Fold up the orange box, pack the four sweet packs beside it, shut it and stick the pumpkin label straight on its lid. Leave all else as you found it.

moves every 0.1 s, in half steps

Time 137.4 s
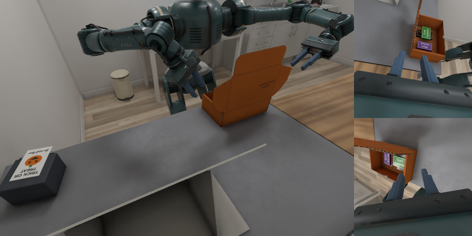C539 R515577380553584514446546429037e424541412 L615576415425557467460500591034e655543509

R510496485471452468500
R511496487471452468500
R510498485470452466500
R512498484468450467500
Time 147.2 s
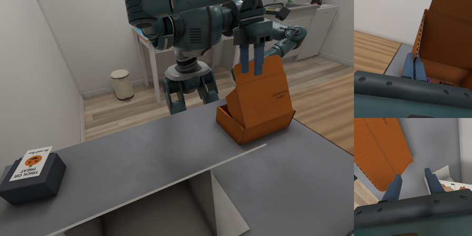C539 R555557372512596474527472408051e473517399 L594594398544500410410496456002e635562469

R563506564518476515500
R542516552519482514500
R517528539527490515500
R499538530533498514500
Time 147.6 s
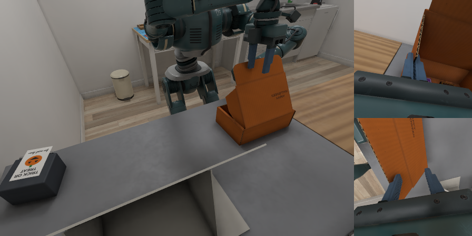C539 R562561382503600492540492409051e487518400 L594594398544500410410496456002e635562469

R490542524533500514500
R491544521530500513500
R492548518526500511500
R494550515518500508500e509526495
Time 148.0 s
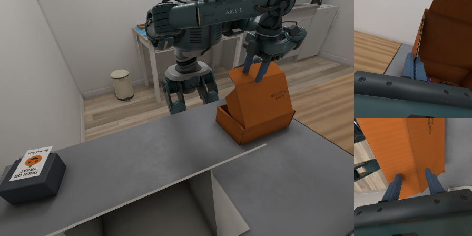C539 R560569387495599514540515409051e492525399 L594595399544499410410496456002e635562469

R498544505495500498500e485510494
R503534496473500488493e464496493
R505530488464502484500
R505530481464502484484
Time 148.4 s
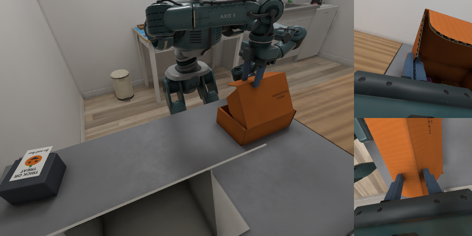C539 R561575386501600497540497408042e487525398 L595595398545500411411496455002e635562469

R507528480466500484500
R507528480467500486486
R507524480472500486500
R505522481478500489500
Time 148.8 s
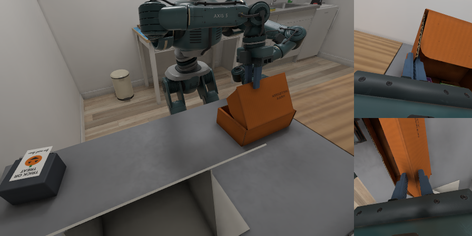C539 R562577383510597477539475411024e482524397 L595595399545499411411496455002e635562469

R504520486488502495497
R502516492496502497500
hold
hold
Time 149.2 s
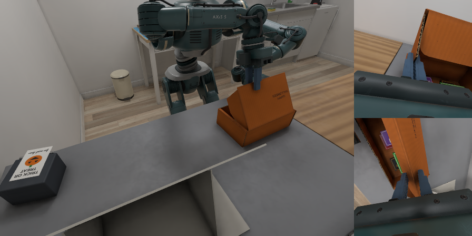C539 R563577381513595471538469413023e481524397 L595595398545500411411496455002e635562469

L501500497500498500510
L503500498500494500520
L503500498500494500500
hold
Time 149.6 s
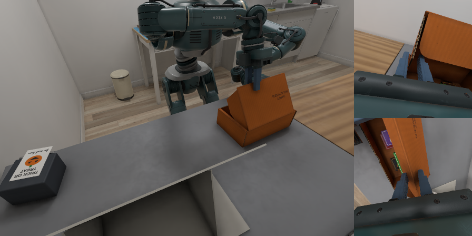C539 R563578382512595472538469413023e481524397 L595594398548500412412496452022e634563468

hold
R501502497500500500500
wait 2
R500502500
hold
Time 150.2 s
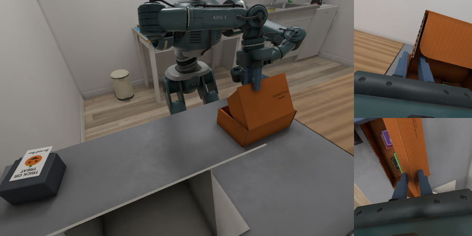C539 R563578382512595472538469413023e481524397 L595595398548500412412496452022e634563468

L493500508
L477502538e497526506
L463504562500498500500e494558517
L464506563e490564519
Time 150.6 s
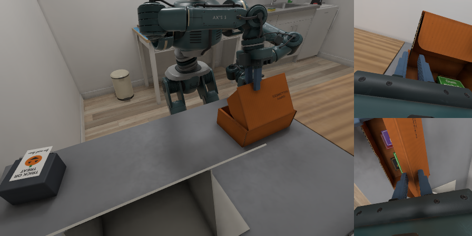C539 R563578382512595472538469413023e481524397 L590595407549500413413496451022e633569470

L483504553500498500500e500554530
L529500548e534536566
L573496542e561520606
L593486519e565490606
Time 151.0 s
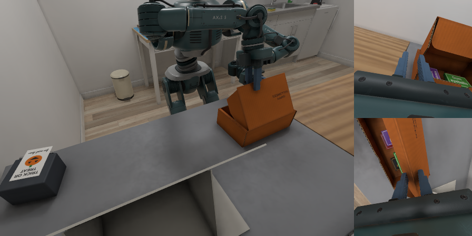C539 R563578382512595472538469413023e481524397 L598595416549500413413496451022e639577483

R498506501495500498500 L592478493e554462580
R494520510481500490500 L585470467e541450553
R488534520468502483500 L576468456507500505496e532446537
R486544524464502481500 L550476466530504520500
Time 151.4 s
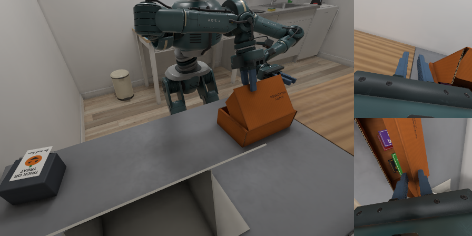C539 R562581384518590460536456418023e478524397 L613589410549502413413496451020e649568496

R488544520465500483500 L525486484551508534493e523454542
R489542517465500483500 L509490495558512539500e518462540
R491542517468500483500 L507492496558512539496e514458524
R492540514471500484500 L506492494557510537500e506460503
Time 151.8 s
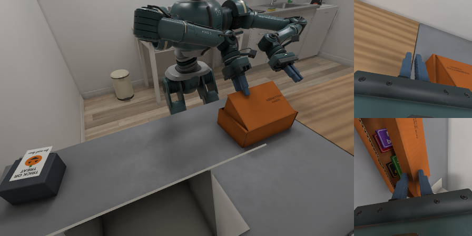C539 R559590389529572437528430434023e477527396 L618586408535551421411492455009e653558503

R492540511471500484490 L506492494558510539500e502474492
R494532510474500487490 L507490496559510540500e497486479
R497518506487500493490 L507490496563512543500e490484457
R499506503496500497507 L504488495565514544491
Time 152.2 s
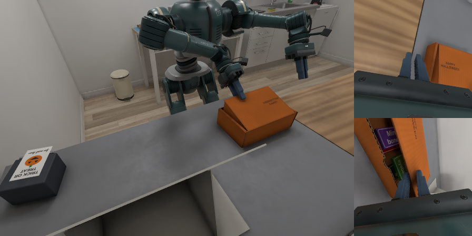C539 R559595390534559427522419445016e481533395 L620584406510586450411486457005e652554499

L505488497565514544500
L503488498558512539500
R501500497502500499497 L503490498547508531500
L502494499532506521500
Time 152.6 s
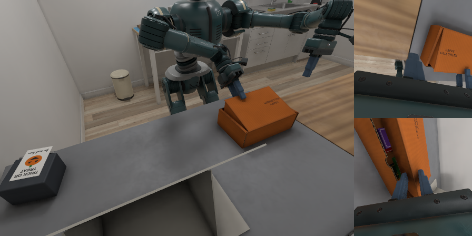C539 R558595390534560427522420445023e481533395 L621581406484598487412480457000e647550485

L502498499
hold
R500502500
hold
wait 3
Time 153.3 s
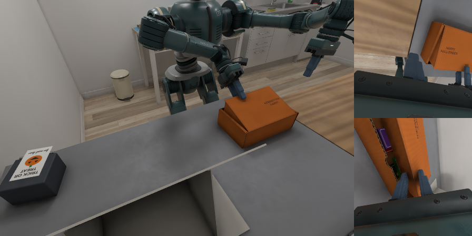C539 R558595390534559427522420445023e481533395 L621581406482598490412479457000e646549482

hold
hold
L502502499
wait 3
R499496498512502509504
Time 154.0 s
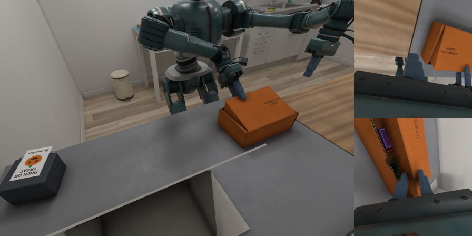C539 R558595390534559427522420445023e481533395 L621582406482598490412479457000e646549482

R500494500523502517519
R498498505522502515500
R497508511514500508522
R494514515509500504500
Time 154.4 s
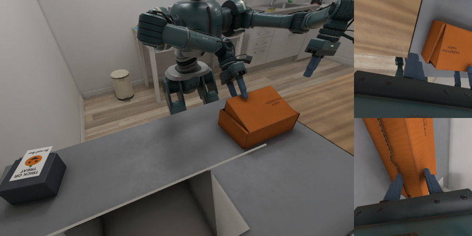C539 R558595391528572436529430434051e480531395 L621582406482598490412479457000e646549482

R494514515511500503511
R495512512515500506500
R495514512522500511500
R492514511535500517500
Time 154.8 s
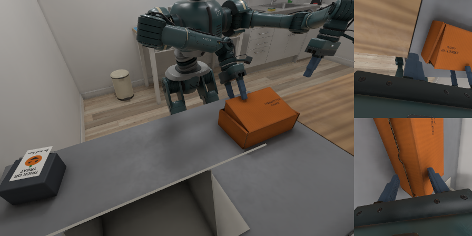C539 R557598394524579444532439427062e479531395 L621582406482598490412479457000e646549482

R492516511546500520500e493498499
R496516509545500519500
R498518508538500515500
R498524508524500510500
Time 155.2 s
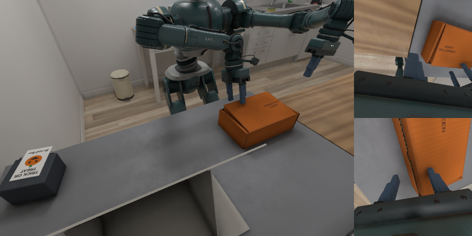C539 R556601396513595471538468413062e478532395 L621582406482598490412479457000e646549482

R498528505
R499526503
R500520500
hold
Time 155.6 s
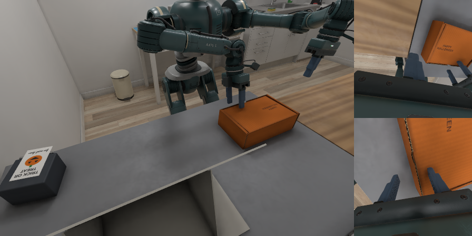C539 R556605397512596474538472412062e479535394 L621581406482598490412479457000e646549482

hold
hold
R494466497
R482430492501500502497
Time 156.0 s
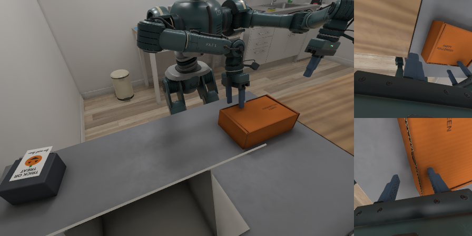C539 R555603397511596474538472412062e478534394 L621582406482598490412479457000e646549482

R452430476e442464507
R422462463500500500500e411480508
R406484454499500498500e395496512
R403492453497500499497
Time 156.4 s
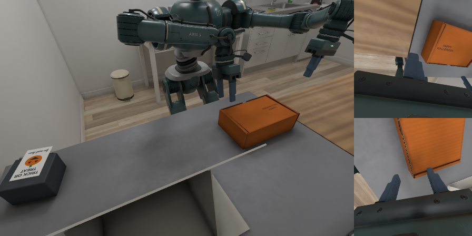C539 R541593390512596474538471412059e461529396 L621582406482598490412479457000e646549482

R402496456
R402496456498500501500
R403496453497502499500
R403496453497502499496e410514543
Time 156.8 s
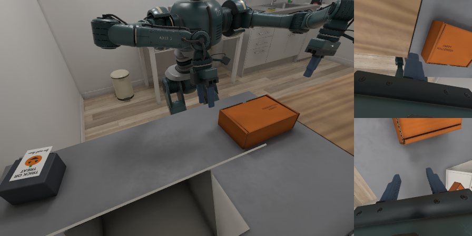C539 R521592380513595472538469413056e440533403 L621582406482598490412479457000e646549482

R404496455e414514547
R404496455498500501500e422516550
R403496453497500499500
R403496453497500499497
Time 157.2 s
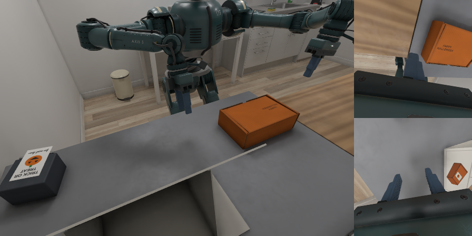C539 R500591371513595471538468413052e423537413 L621582406482598490412479457000e646549482

R404496455
R404496455498500501500
R404496455497500499500
R403496453497502499496
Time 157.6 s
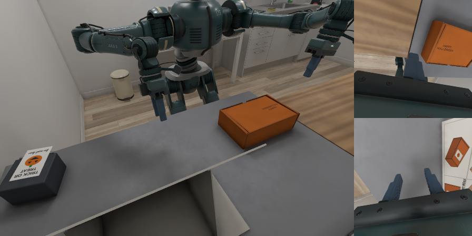C539 R479590361514594470538466414049e413542423 L621582406482598490412479457000e646549482

R403496453
R403496453497500499500
R404496455496500500500
R404496455496500500497
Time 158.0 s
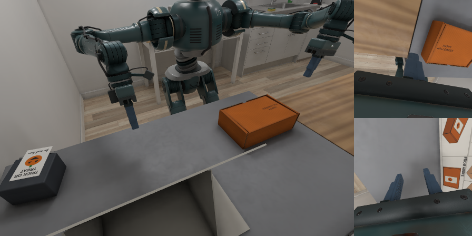C539 R459590352514594468537465414045e408545430 L621582406482598490412479457000e646549482

R404496455
R401496457
R399498462497500499500
R398500472495502498500
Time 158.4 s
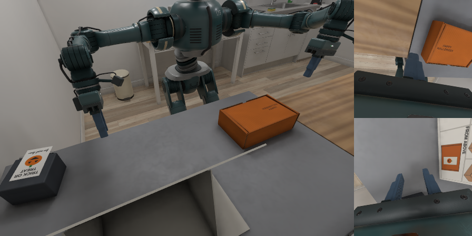C539 R441589344515593467537464415042e407545432 L621582406482598490412479457000e646549482

R396504485486506496500
R396506494477508495497
R395510505470510491500
R399512515466512489500e472540582
